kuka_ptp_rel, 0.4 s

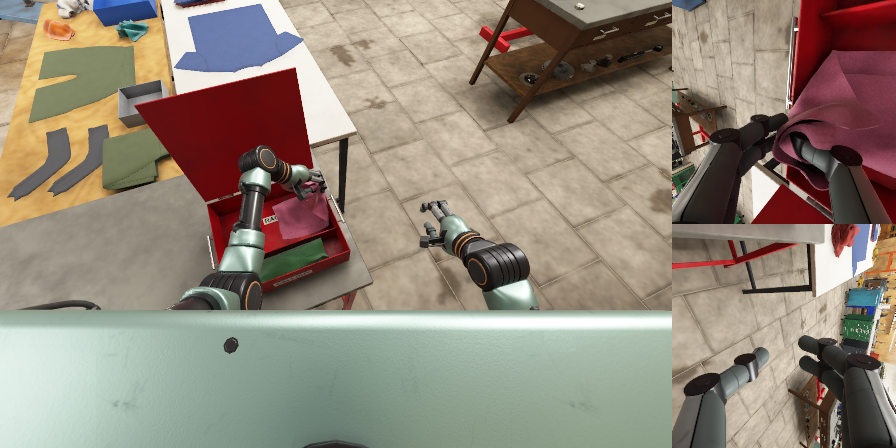R joints -32 21 138 14 -54 5, 419 -240 1071, 75 16 -64, 63 14 77, 30, tips 0 -24 145, 12 23 147, -12 23 146. L joints 19 -7 79 28 -82 -66, 573 54 984, 23 -57 -79, -30 73 -62, 0, tips 0 4 143, 12 -4 145, -12 -7 145. Torso joints 896. Base. Head 0 63. Camera 115 -1 1637, 45 0 -89, 0 -100 0

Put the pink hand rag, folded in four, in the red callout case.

R: GRIP(29.8)
L: PTP_REL {A1 -0.08, A2 0.28, A3 3.07, A4 -3.98, A5 -4.37, A6 1.57}
